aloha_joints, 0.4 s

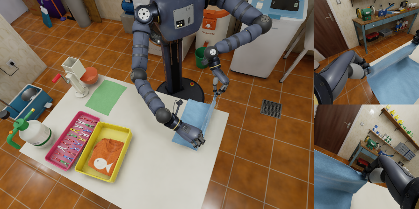R joints 51 28 -30 58 81 -45 -40, 755 -215 1016, 34 33 -88, 74 48 47, 0, tips 14 45 124, 22 50 126, 5 52 126, -12 46 122, -28 49 110. L joints 79 22 -97 110 26 -85 136, 553 -10 1017, 31 -40 -86, -85 -53 -6, 0, tips 15 -43 124, 22 -52 126, 3 -44 124, -13 -47 122, -28 -49 109. Torso joints 776. Base. Camera 1020 -429 1879, -53 9 -84, 36 93 -12
[1.373, 0.385, -1.694, 1.927, 0.461, -1.490, 2.379, 0.00, 0.015, -0.043, 0.124, 0.022, -0.052, 0.126, 0.003, -0.044, 0.124, -0.013, -0.047, 0.122, -0.028, -0.049, 0.109, 0.897, 0.482, -0.523, 1.009, 1.411, -0.787, -0.695, 0.00, 0.014, 0.045, 0.124, 0.022, 0.050, 0.126, 0.005, 0.052, 0.126, -0.012, 0.046, 0.122, -0.028, 0.049, 0.110, 0.776, 0.000, 0.000, 0.000]

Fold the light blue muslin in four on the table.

[1.343, 0.264, -1.752, 1.940, 0.357, -1.649, 2.434, 0.00, 0.020, -0.077, 0.105, 0.018, -0.029, 0.115, 0.005, -0.037, 0.119, -0.013, -0.047, 0.122, -0.028, -0.049, 0.109, 0.800, 0.562, -0.476, 1.116, 1.456, -0.791, -0.713, 0.00, 0.020, 0.077, 0.106, 0.019, 0.030, 0.116, 0.005, 0.041, 0.120, -0.012, 0.046, 0.122, -0.028, 0.049, 0.110, 0.776, 0.000, 0.000, 0.000]
